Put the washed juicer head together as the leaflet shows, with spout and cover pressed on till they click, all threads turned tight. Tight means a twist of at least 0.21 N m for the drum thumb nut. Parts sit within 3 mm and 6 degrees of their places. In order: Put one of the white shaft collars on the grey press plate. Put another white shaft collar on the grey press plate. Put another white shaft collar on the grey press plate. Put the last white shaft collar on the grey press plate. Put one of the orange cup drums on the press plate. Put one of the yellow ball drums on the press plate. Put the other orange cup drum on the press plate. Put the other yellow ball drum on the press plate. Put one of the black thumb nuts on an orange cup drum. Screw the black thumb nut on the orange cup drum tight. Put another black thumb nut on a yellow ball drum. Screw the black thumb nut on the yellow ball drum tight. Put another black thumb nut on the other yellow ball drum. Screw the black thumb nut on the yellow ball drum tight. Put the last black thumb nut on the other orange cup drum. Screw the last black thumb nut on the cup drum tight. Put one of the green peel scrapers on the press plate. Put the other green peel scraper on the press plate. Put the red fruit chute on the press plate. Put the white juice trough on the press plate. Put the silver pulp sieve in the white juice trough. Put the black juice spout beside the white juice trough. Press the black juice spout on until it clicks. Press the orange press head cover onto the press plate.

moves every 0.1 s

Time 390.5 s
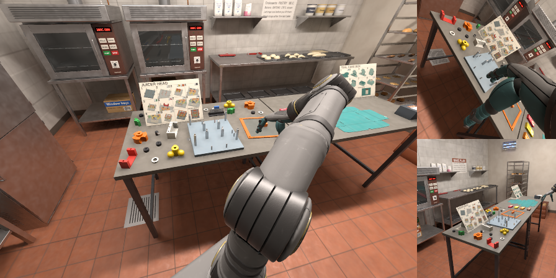C539 R551583356500600500446500584081t513490603i518589604m503590605e518552277 E467538

R500500501
R500497501
R500491501e500491500
R500481501e500482500
R499472501e500474500
R499467501e500471500
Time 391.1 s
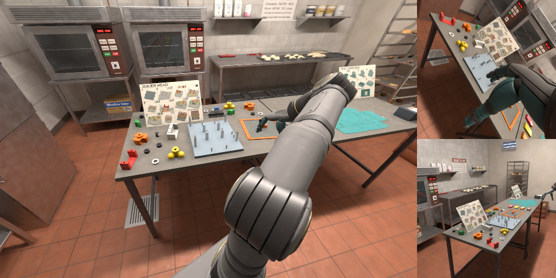C539 R551583356500600500446500584081t513490603i518589604m503590605e519552277 E467538

R499466501e500471500
R500468501e500471500
R500470501e500471500
R500475501e499471499
R500483501e499476499
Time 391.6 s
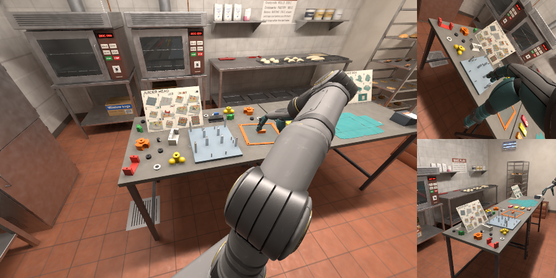C539 R551582356500600500446500584081t513490603i518589604m503590605e519552277 E467538

hold
hold
hold
hold
hold
B502498499
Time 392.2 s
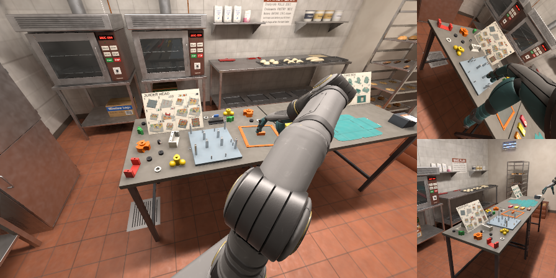C539 R551583356500600500446500584081t513490603i518589604m503590605e518552277 E467538

B508495496
B516490492
B523484488
B530479485
B537474481
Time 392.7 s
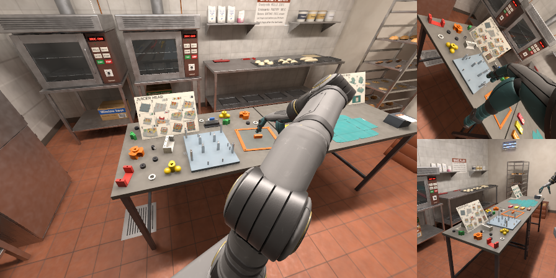C539 R551583356500600500446500584081t513490603i518589604m503590605e518552275 E467538

B543470478
B547466476
B551464474
B555461472
R500500501 B557459470
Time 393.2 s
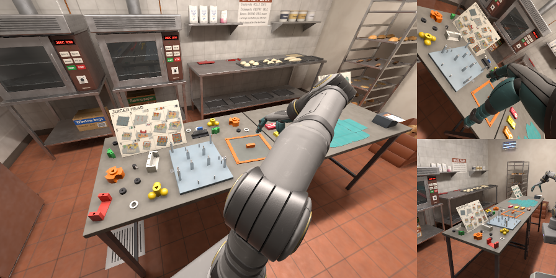C539 R551583356500600500446500584081t513490603i518589604m503590605e518552274 E467538

B559458469
B559458469
B559458470
B557459470
B555461471
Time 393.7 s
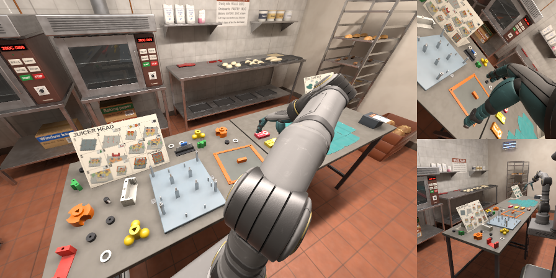C539 R551584355500600500446500584081t513490603i518589604m503590605e518552273 E467538

B552463473
B548466476
B542470478
B537475481
B531479484
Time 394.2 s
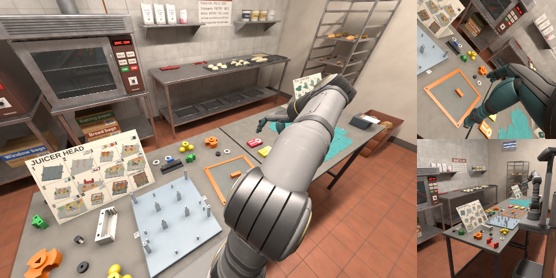C539 R551584355500600500446500584081t513490603i518589604m503590605e518552275 E467538

B524483488
B516488492
B509494496
hold
hold
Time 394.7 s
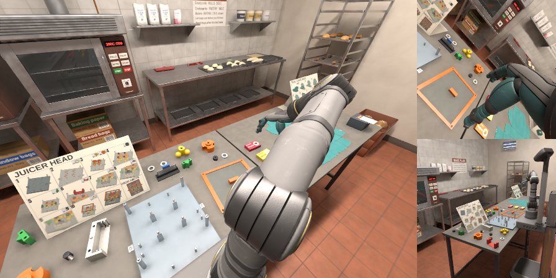C539 R551584355500600500446500584081t513490603i518589604m503590605e518552277 E467538

hold
hold
hold
E509503
E531513
E560524
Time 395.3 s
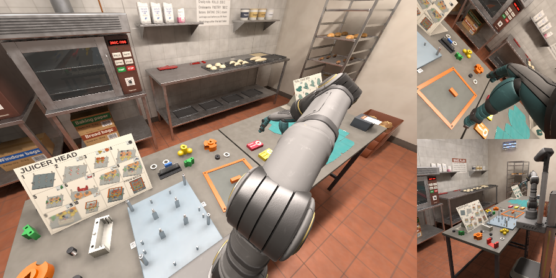C540 R556583354500600500449500586081t513490603i518589604m503590605e520551276 E469539

E579532
E577531
E553521
hold
hold
